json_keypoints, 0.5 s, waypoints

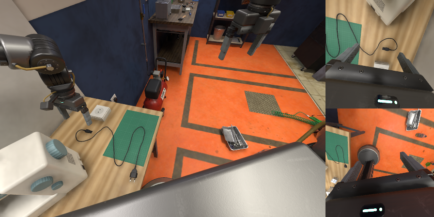R 451 -379 408, 0 0 -100, 0 -100 0, 110. L 492 277 175, -24 14 -96, 50 86 0, 110. Camera 123 -19 621, 59 -16 -79, -26 -97 0
{"right": {"points": [450.8, -379.4, 528.3, 450.8, -314.4, 408.3, 450.8, -444.4, 408.3]}, "left": {"points": [520.7, 260.6, 290.2, 524.4, 333.5, 174.9, 458.9, 221.2, 175.1]}}

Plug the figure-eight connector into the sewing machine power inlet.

{"right": {"points": [450.5, -379.7, 528.4, 450.5, -314.7, 408.4, 450.5, -444.7, 408.3]}, "left": {"points": [557.3, 313.6, 243.4, 508.2, 355.5, 130.6, 524.6, 256.9, 131.1]}}
